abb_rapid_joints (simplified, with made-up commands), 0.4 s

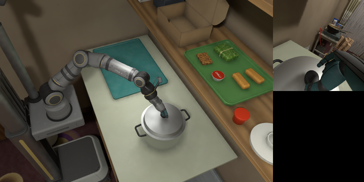R joints -11 48 -63 74 27 41 57, 569 -315 1009, 37 0 -93, -1 -100 -1, 32, tips 13 8 105, 13 70 106, 6 36 62. Torso joints 518. Base. Camera 192 -879 1952, 24 60 -76, 93 -38 -1
MoveAbsJ [-11.0,48.3,-62.6,74.4,26.8,41.5,56.8], v10, fine, tool0;
g_MoveTo 32.4;
Set_thumb [13.2,8.3,104.6];
Set_index [12.5,70.2,105.6];
Set_middle [5.5,36.4,61.6];
Set_torso [518.0];
Set_base [0.0,0.0,0.0];

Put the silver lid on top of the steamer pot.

MoveAbsJ [-20.0,38.0,-70.2,78.9,20.6,47.3,56.4], v200, fine, tool0;
g_MoveTo 32.6;
Set_thumb [13.3,8.4,104.6];
Set_index [12.5,70.1,105.6];
Set_middle [5.5,37.0,61.3];
